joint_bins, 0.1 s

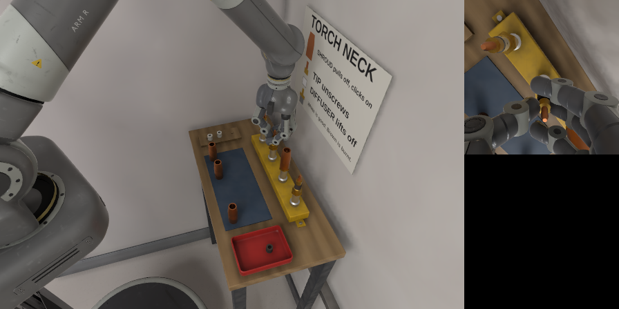R joints -5 50 -13 90 2 50 40, 664 -51 1002, -1 0 -100, 37 -93 0, 9, tips 0 -14 174, 30 -4 173, 0 18 178, -30 -3 173. Torso joints 937. Base. Camera 126 -442 1611, 47 50 -73, 71 -71 -3

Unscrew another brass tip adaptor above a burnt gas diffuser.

136 127 139 128 116 127 91 0 128 128 128 128 128 128 128 128 128 128 128 128 128 128 128 128
